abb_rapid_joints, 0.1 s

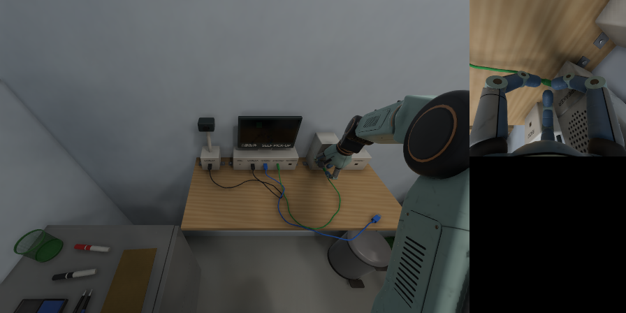R joints 19 27 93 12 39 -27, 544 -173 43, 25 0 -97, 97 -1 25, 18, tips 0 -21 135, 13 7 132, -13 8 132. Torso joints 268. Base. Head 0 44. Camera 54 210 591, 72 0 -69, 0 -100 0
MoveAbsJ [19.5,26.8,93.3,11.8,39.2,-26.7], vmax, fine, tool0;
g_MoveTo 17.7;
Set_thumb [0.0,-20.6,135.2];
Set_index [12.9,7.4,132.1];
Set_middle [-13.0,7.7,132.3];
Set_torso [267.9];
Set_base [0.0,0.0,0.0];
Set_head [0.1,44.1];

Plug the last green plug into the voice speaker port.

MoveAbsJ [19.1,27.3,91.9,11.4,39.4,-26.1], vmax, fine, tool0;
g_MoveTo 3.9;
Set_thumb [0.0,-13.7,131.0];
Set_index [13.3,7.7,132.2];
Set_middle [-13.4,7.8,132.3];
